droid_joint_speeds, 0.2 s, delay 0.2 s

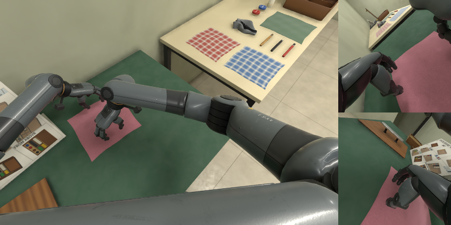R joints 54 4 -65 70 85 -67 -62, 426 199 45, -2 3 -100, -56 83 4, 52, tips 17 13 124, 27 80 124, 6 81 125, -13 40 67. L joints 21 53 -27 88 83 -55 -44, 584 297 47, 3 -3 -100, -57 82 -4, 52, tips 16 -13 124, 27 -81 124, 6 -81 125, -13 -40 67. Torso joints 720. Base. Head -6 58. Camera 118 -6 660, 52 -5 -85, -10 -100 0

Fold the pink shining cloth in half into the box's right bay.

[0.00, 0.00, 0.00, 0.00, 0.00, 0.00, 0.00, 0.46, 0.000, 0.000, 0.000, 0.000, 0.000, 0.000, 0.000, 0.000, 0.000, 0.000, 0.000, 0.000, 0.00, -0.01, 0.00, -0.01, 0.00, 0.01, -0.01, 0.46, 0.000, 0.000, 0.000, 0.000, 0.000, 0.000, 0.000, 0.000, 0.000, 0.000, 0.000, 0.000, 0.000, 0.000, 0.000, 0.00, 0.00, 0.00]
